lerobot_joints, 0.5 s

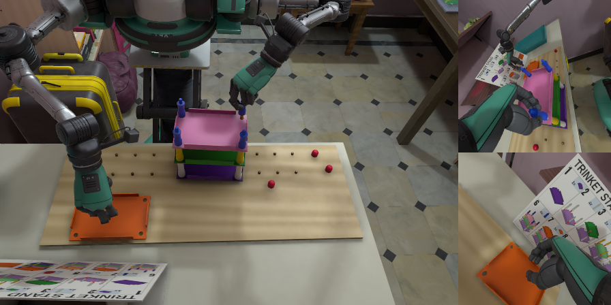R joints 98 28 -89 75 -106 70 -144, 633 -88 119, -19 -5 -98, 96 21 -20, 19, tips 15 30 124, 24 63 126, 6 64 125, -10 40 66, -21 39 59. L joints 75 93 -50 130 115 -67 -22, 378 238 228, 0 0 -100, -51 86 0, 9, tips 15 -34 124, 24 -57 125, 6 -58 125, -10 -43 56, -22 -42 51. Torso joints 219. Camera 1029 158 862, -60 5 -80, 2 100 5
{"right_j1.pos": 97.6, "right_j2.pos": 28.1, "right_j3.pos": -88.6, "right_j4.pos": 74.5, "right_j5.pos": -106.5, "right_j6.pos": 69.5, "right_j7.pos": -143.6, "right_grip.pos": 20, "right_thumb_x.pos": 15.2, "right_thumb_y.pos": 29.6, "right_thumb_z.pos": 124.5, "right_index_x.pos": 24.0, "right_index_y.pos": 63.4, "right_index_z.pos": 125.6, "right_middle_x.pos": 6.1, "right_middle_y.pos": 64.1, "right_middle_z.pos": 125.4, "right_ring_x.pos": -9.8, "right_ring_y.pos": 40.4, "right_ring_z.pos": 66.3, "right_little_x.pos": -21.3, "right_little_y.pos": 39.0, "right_little_z.pos": 59.5, "left_j1.pos": 75.2, "left_j2.pos": 92.5, "left_j3.pos": -49.7, "left_j4.pos": 129.8, "left_j5.pos": 115.1, "left_j6.pos": -67.4, "left_j7.pos": -22.1, "left_grip.pos": 9, "left_thumb_x.pos": 15.1, "left_thumb_y.pos": -33.8, "left_thumb_z.pos": 124.3, "left_index_x.pos": 24.0, "left_index_y.pos": -57.3, "left_index_z.pos": 125.0, "left_middle_x.pos": 5.9, "left_middle_y.pos": -58.4, "left_middle_z.pos": 125.0, "left_ring_x.pos": -10.4, "left_ring_y.pos": -43.2, "left_ring_z.pos": 55.7, "left_little_x.pos": -22.0, "left_little_y.pos": -42.0, "left_little_z.pos": 50.9, "t1.pos": 218.8}

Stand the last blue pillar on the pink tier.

{"right_j1.pos": 92.9, "right_j2.pos": 19.9, "right_j3.pos": -90.5, "right_j4.pos": 55.3, "right_j5.pos": -108.2, "right_j6.pos": 66.1, "right_j7.pos": -140.5, "right_grip.pos": 20, "right_thumb_x.pos": 15.0, "right_thumb_y.pos": 29.7, "right_thumb_z.pos": 124.7, "right_index_x.pos": 24.0, "right_index_y.pos": 63.6, "right_index_z.pos": 125.7, "right_middle_x.pos": 6.1, "right_middle_y.pos": 64.3, "right_middle_z.pos": 125.5, "right_ring_x.pos": -9.8, "right_ring_y.pos": 40.4, "right_ring_z.pos": 66.4, "right_little_x.pos": -21.2, "right_little_y.pos": 39.1, "right_little_z.pos": 59.7, "left_j1.pos": 75.2, "left_j2.pos": 92.6, "left_j3.pos": -49.7, "left_j4.pos": 129.8, "left_j5.pos": 115.1, "left_j6.pos": -67.4, "left_j7.pos": -22.1, "left_grip.pos": 0, "left_thumb_x.pos": 16.1, "left_thumb_y.pos": -45.4, "left_thumb_z.pos": 120.4, "left_index_x.pos": 22.6, "left_index_y.pos": -51.4, "left_index_z.pos": 123.1, "left_middle_x.pos": 5.7, "left_middle_y.pos": -52.4, "left_middle_z.pos": 122.2, "left_ring_x.pos": -10.2, "left_ring_y.pos": -42.8, "left_ring_z.pos": 55.6, "left_little_x.pos": -21.4, "left_little_y.pos": -41.6, "left_little_z.pos": 50.8, "t1.pos": 218.8}
